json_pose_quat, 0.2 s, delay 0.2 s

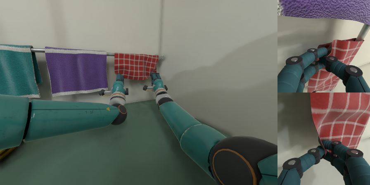R 749 -251 1046, 87 -8 48, -48 5 88, 0, tips 0 -5 146, 12 3 147, -12 3 147. L 710 -49 1046, 88 -12 46, -46 6 89, 0, tips 0 0 145, 12 -2 147, -12 0 146. Base. Head -14 14. Camera 199 -23 1088, 94 -24 -24, -24 -97 0
{"right": {"position": [0.749, -0.251, 1.046], "rotation": [0.636, 0.377, 0.345, 0.579], "gripper": 0.000, "thumb": [0.000, -0.005, 0.146], "index": [0.012, 0.003, 0.147], "middle": [-0.012, 0.003, 0.147]}, "left": {"position": [0.710, -0.049, 1.046], "rotation": [0.644, 0.391, 0.342, 0.562], "gripper": 0.000, "thumb": [0.000, 0.000, 0.145], "index": [0.012, -0.002, 0.147], "middle": [-0.012, 0.000, 0.146]}, "base": [0.000, 0.000, 0.000], "head": [-0.245, 0.244]}

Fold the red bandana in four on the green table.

{"right": {"thumb": [0.000, 0.019, 0.131], "index": [0.012, -0.014, 0.137], "middle": [-0.012, -0.016, 0.137]}, "left": {"thumb": [0.000, -0.015, 0.136], "index": [0.012, 0.010, 0.140], "middle": [-0.012, 0.010, 0.140]}}
